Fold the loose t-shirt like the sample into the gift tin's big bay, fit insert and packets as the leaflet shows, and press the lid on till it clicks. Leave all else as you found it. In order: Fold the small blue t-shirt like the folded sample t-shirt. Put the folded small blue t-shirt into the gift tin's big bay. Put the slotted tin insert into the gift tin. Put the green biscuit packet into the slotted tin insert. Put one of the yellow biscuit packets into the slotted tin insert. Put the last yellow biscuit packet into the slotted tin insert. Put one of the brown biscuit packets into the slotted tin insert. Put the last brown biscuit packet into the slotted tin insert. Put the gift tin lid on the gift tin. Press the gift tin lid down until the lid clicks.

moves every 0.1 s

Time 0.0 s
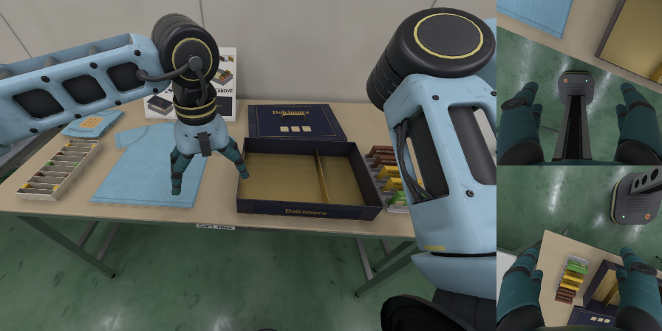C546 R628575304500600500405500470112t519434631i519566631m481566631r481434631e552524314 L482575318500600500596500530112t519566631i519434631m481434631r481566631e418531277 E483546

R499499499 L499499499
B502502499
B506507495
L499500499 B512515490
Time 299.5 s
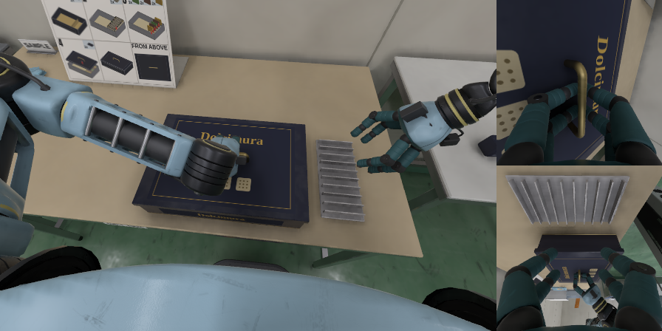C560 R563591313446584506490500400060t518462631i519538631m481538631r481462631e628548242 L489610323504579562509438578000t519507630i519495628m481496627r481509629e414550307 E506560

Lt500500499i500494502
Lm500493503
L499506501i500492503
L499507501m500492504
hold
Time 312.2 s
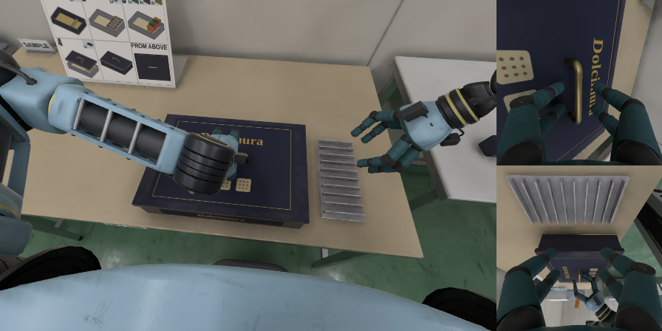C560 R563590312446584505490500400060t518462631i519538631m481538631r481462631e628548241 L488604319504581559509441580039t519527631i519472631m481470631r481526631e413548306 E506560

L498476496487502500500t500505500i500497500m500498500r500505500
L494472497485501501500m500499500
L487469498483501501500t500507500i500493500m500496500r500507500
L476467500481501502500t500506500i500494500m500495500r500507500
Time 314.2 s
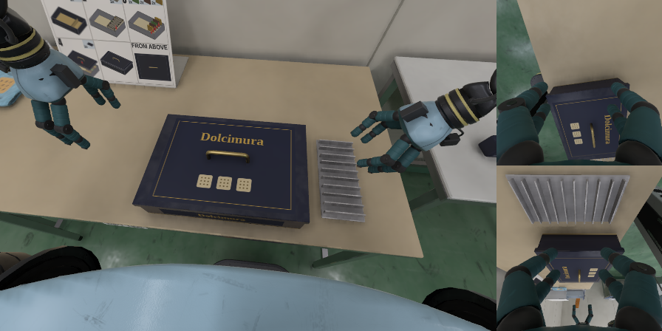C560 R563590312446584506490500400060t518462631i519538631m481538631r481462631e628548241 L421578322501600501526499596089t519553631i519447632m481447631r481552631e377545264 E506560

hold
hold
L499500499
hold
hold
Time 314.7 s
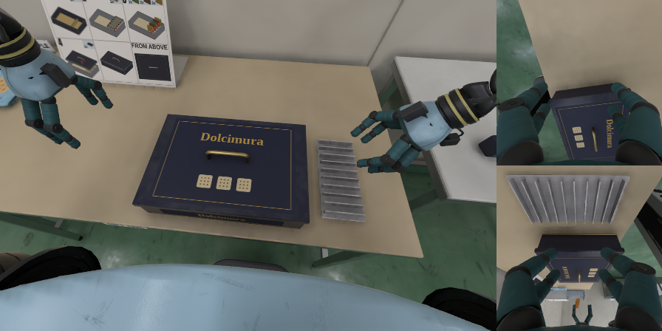C560 R563590312446584505490500400060t518462631i519538631m481538631r481462631e628548241 L418578323500600500527501596090t519553631i519447632m481447631r481552631e376545263 E506560

hold
hold
L501500499
hold
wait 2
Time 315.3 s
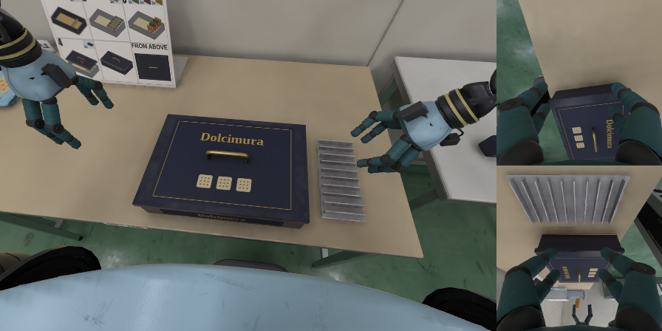C560 R563590312446584505490500400060t518462631i519538631m481538631r481462631e628548241 L419578323500600500527501596090t519553631i519447632m481447631r481552631e376545263 E506560

hold
hold
hold
hold
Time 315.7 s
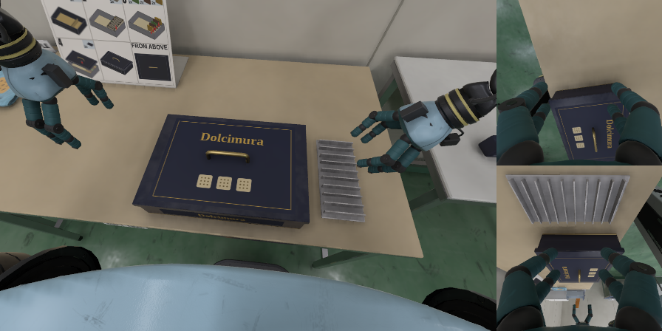C560 R563590312446584505490500400060t518462631i519538631m481538631r481462631e628548241 L419578323500600500527501596090t519553631i519447632m481447631r481552631e376545263 E506560

hold
hold
hold
hold
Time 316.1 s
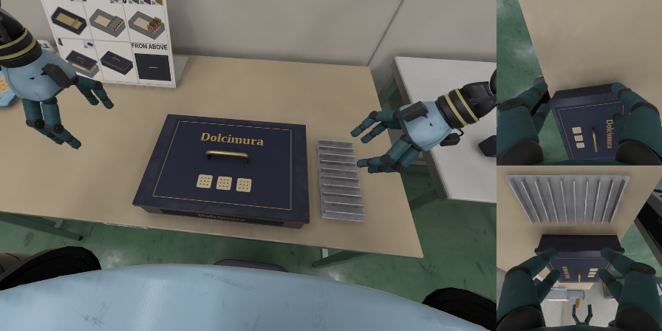C560 R563590312446584505490500400060t518462631i519538631m481538631r481462631e628548241 L419578323500600500527501596090t519553631i519447632m481447631r481552631e376545263 E506560

done
